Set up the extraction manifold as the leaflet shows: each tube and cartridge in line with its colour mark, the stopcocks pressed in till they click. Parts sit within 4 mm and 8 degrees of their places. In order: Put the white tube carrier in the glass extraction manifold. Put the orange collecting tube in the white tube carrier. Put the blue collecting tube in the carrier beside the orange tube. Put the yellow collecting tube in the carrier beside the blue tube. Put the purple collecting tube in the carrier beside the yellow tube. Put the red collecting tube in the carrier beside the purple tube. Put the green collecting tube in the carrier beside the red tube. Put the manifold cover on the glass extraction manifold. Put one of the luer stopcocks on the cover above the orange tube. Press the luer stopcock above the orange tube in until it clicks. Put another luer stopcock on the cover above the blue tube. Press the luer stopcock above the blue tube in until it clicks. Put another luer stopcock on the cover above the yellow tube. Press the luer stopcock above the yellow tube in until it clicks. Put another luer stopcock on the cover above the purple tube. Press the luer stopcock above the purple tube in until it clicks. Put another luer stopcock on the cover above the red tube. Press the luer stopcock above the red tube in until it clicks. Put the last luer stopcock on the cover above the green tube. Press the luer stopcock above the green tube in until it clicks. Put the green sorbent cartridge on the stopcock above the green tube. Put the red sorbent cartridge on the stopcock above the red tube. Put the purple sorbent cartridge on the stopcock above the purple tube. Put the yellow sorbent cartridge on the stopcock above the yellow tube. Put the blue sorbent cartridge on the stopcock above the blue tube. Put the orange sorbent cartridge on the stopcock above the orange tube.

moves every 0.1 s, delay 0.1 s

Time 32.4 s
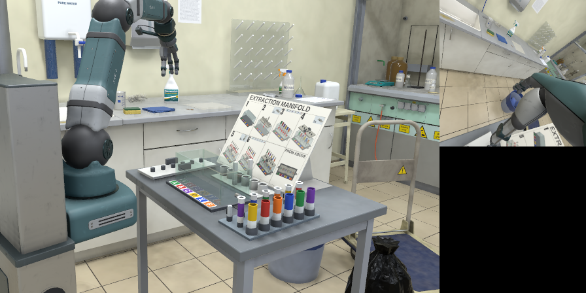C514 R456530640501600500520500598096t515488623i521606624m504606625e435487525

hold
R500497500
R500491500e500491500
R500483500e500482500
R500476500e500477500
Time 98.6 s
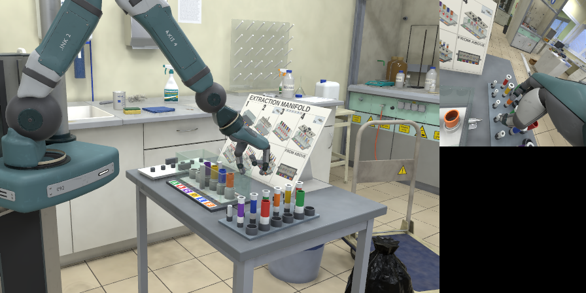C514 R528583513501598521600500495022t515521624i515572626m506544574e441468486

R512510450501512500500
R508512462500509499500
R504512474500506499500
R502508486
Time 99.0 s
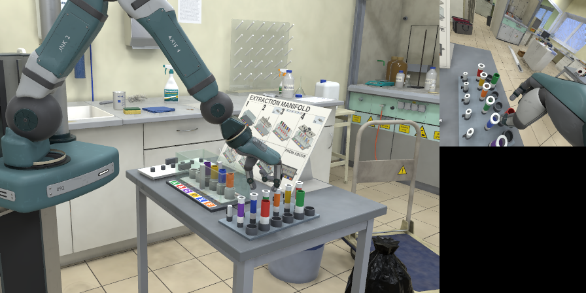C514 R534587494505597522598500479022t515521624i515572626m506544574e446470481

hold
R500500498
hold
R500501499t500505500i500495500
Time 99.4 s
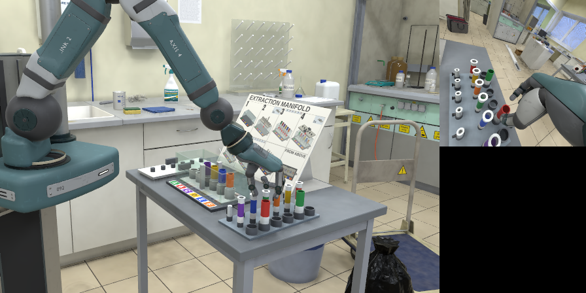C514 R534590491505597522597500476022t515521624i515572626m506544574e447470479

R500505500
R501510500i500495500
R501513500t500504500i500494500
R500513499t500504500i500494500
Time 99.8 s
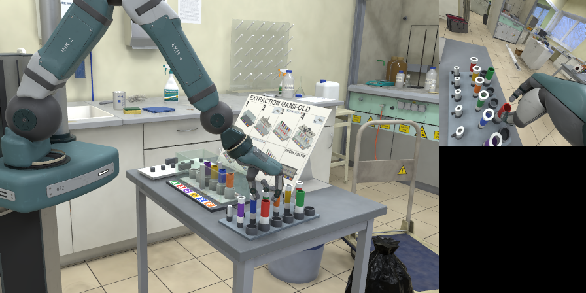C514 R534592491505597522597500476015t515526624i515567626m507544574e449471480

R499508500i500494500
Rt500504500i500494500
R500500500t500501500i500498499
R500499499t501504499i501495498m500500499
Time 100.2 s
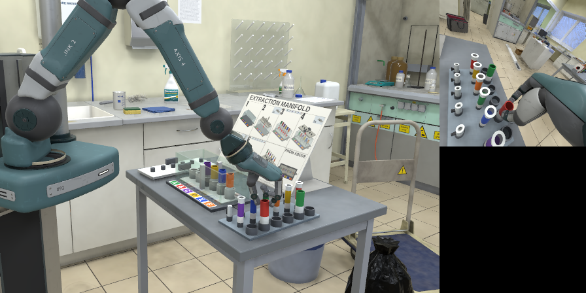C514 R534595491506597522597500476010t515529624i515562626m507544574e451473480

R500491500t501508498i502491497m500500497
R500482500t501511497i502490497
R500473501m500500497
R500466504500499500500i501490497m500500497
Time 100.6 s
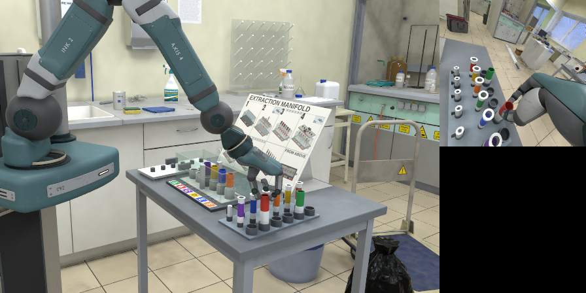C514 R534590491506597522597500476008t515529624i516561625m507544572e449471479

R498460512500497500500m500500497
R496457521500495500500m500500497
R493461532500493501500
R491469541500491501500m500500497
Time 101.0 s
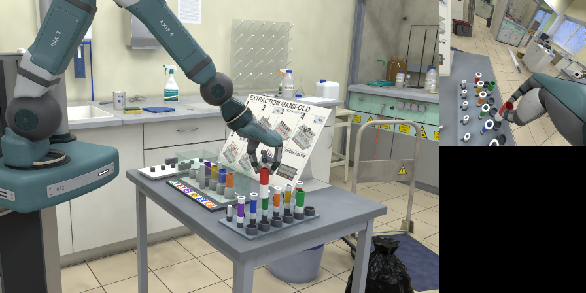C514 R533574497505597522598499481008t515529624i516561625m507544568e438465480

R488480548500490500500
R486488552500489500500
R483495553500488500500m500500497
R481499553500488500500
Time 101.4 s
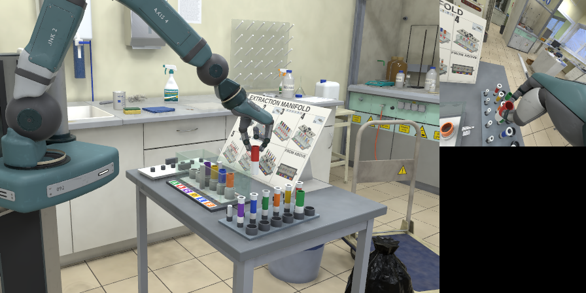C514 R528566516501598522600500496008t515529624i516561625m507544566e430463484

R477502552501488500500
R475502551501489500500
R473502550501488500500
R471502549500488500500
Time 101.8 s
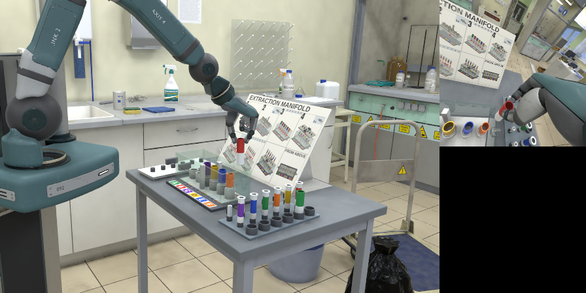C514 R519566536497597522599500513008t515529624i516561625m507544564e428462488

R469503548500488501500
R467503547500488501500
R465504545501488500500
R463505543501488500500
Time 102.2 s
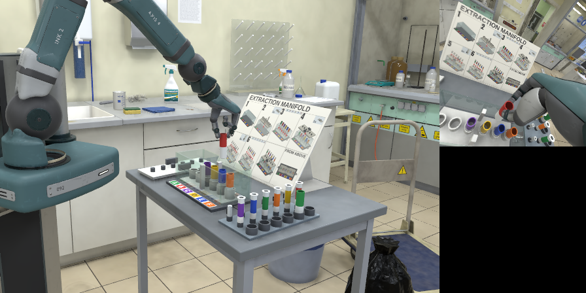C514 R507567555493598521595500530008t515530624i516561625m507544564e426463493

R462509540501489500500
R464513536500490500500
R475523524500493501500
R486531513
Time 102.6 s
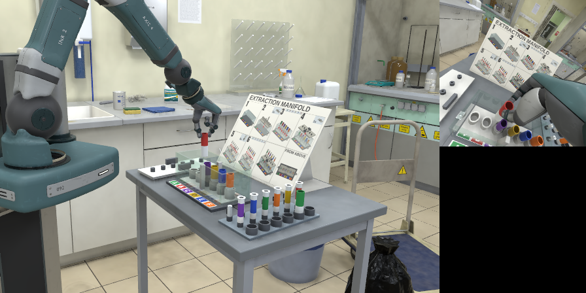C514 R492572570490598520589500545008t515530624i516561625m507544564e425463497

R495533505501499500500
R498527502
R499515500
R499505500500500500500
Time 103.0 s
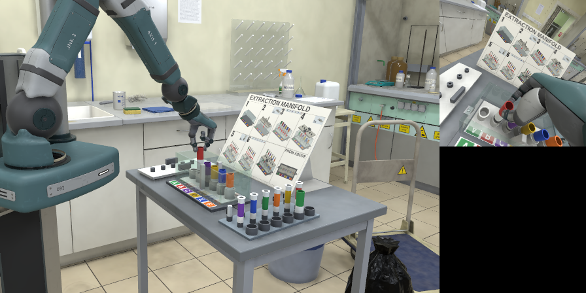C514 R490584572490597520589500546008t515530624i516561625m507544564e430467504

hold
hold
R502503499500501501500
R503507499499502502500
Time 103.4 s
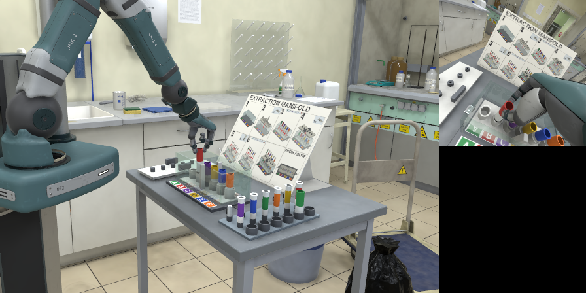C514 R490585572490597520589500546008t515530624i516561625m507544564e431467505

R502512499
R501517500
R500517499
R500514499
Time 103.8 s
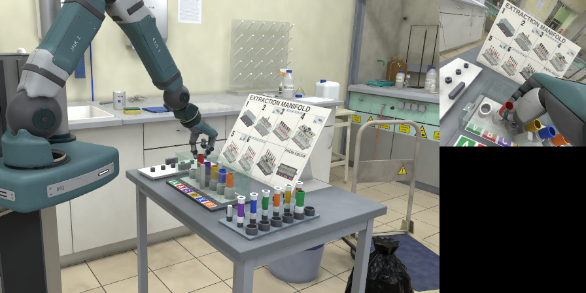C514 R491590572488597519589502545008t515530624i516561625m507544564e433470507

R500508500
hold
R500500500
hold
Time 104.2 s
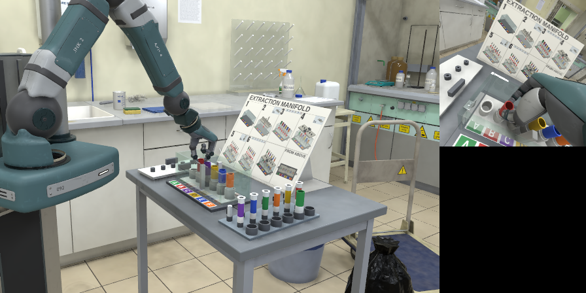C514 R491593572488597519589502545008t515530624i516561625m507544564e436471509

Rt500508498i501493498m500501499
Rt500503499i500497499m500500499
Rt500499500i500501500m500499500
Rt500497500i500503500m500499501
Rt500495500i500505500
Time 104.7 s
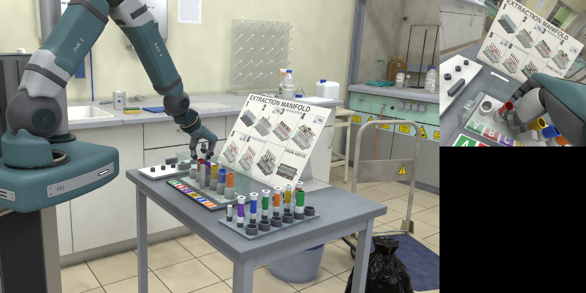C514 R491593572488597519589502545010t515528624i515562625m507544563e435471509

Rt500491500i500510500m500500502
Rt500495500i500508500m500500506
Rm500499507
Rm499499507
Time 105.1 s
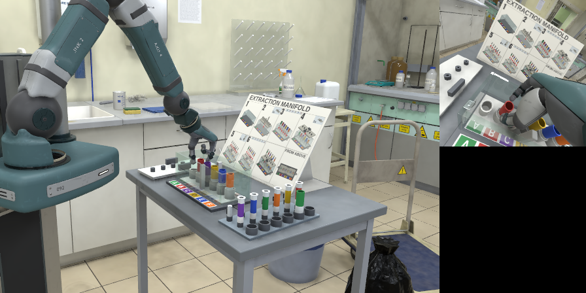C514 R491593572488597519589502545021t515521624i515571625m507544567e435471509

Rm499500505
R500498500
R500490500
R500481500m500500501
